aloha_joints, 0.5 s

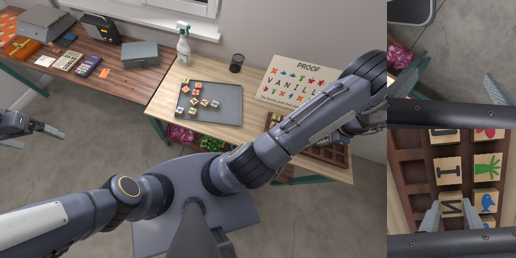R joints 62 35 -36 83 25 49 24, 103 -688 44, 0 0 -100, 81 -59 0, 36. L joints 26 -10 0 105 -18 76 -23, 289 411 295, 0 0 -100, 0 100 0, 110. Torso joints 427. Base. Head -14 66. Camera 29 -16 709, 40 -10 -91, -25 -97 0
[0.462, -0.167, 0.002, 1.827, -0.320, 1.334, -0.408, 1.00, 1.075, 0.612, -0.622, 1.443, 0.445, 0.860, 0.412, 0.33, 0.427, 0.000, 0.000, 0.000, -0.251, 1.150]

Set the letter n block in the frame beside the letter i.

[0.462, -0.167, 0.002, 1.827, -0.320, 1.334, -0.408, 1.00, 1.076, 0.615, -0.621, 1.444, 0.446, 0.857, 0.412, 0.46, 0.427, 0.000, 0.000, 0.000, -0.250, 1.150]
